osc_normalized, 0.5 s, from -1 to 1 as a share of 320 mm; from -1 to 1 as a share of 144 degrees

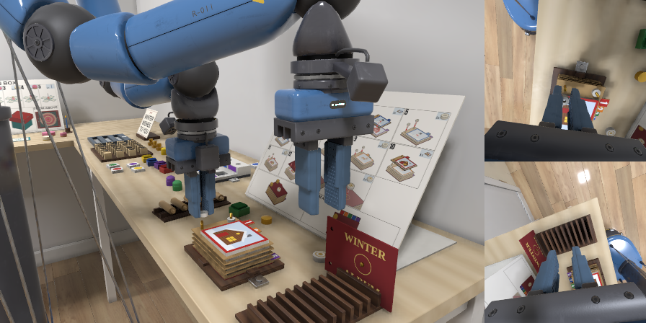R 652 -287 170, 2 -1 -100, -85 -52 -1, 24. L 459 -128 84, 0 1 -100, 75 66 1, 14. Base. Camera 632 -674 317, -18 95 -26, 98 18 -2

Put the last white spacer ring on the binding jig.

[0.000, 0.000, 0.000, 0.000, 0.000, 0.000, 0.49, -0.012, 0.012, -0.013, 0.000, 0.000, 0.000, 0.74, 0.000, 0.000, 0.000]
